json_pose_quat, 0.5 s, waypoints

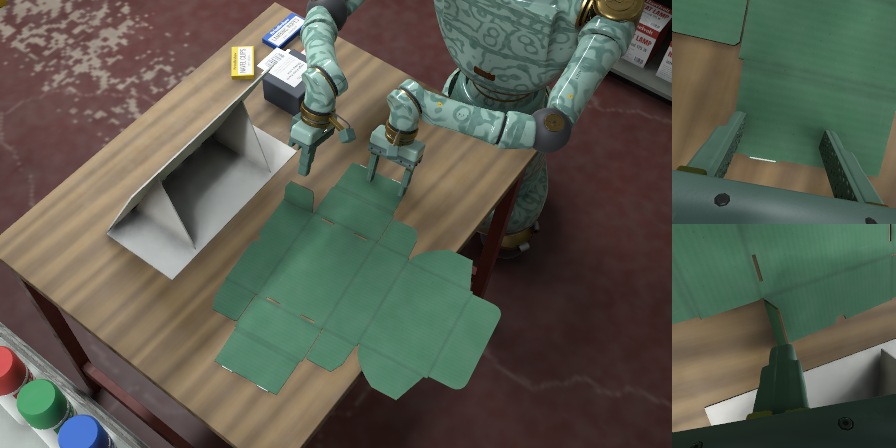R 737 -138 111, 37 0 -93, 93 6 37, 0. L 609 -9 17, 35 2 -94, 7 -100 0, 68. Base. Camera 1551 486 1459, -46 -30 -84, -56 83 1
{"right": {"position": [0.737, -0.138, 0.111], "rotation": [0.138, 0.674, 0.714, 0.132], "gripper": 0.000}, "left": {"position": [0.609, -0.009, 0.017], "rotation": [0.005, -0.983, -0.033, -0.178], "gripper": 0.068}, "base": [0.000, 0.000, 0.000]}

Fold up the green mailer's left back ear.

{"right": {"position": [0.716, -0.133, 0.105], "rotation": [0.097, 0.678, 0.720, 0.111], "gripper": 0.040}, "left": {"position": [0.611, -0.004, 0.037], "rotation": [0.003, -0.985, 0.006, -0.170], "gripper": 0.028}}
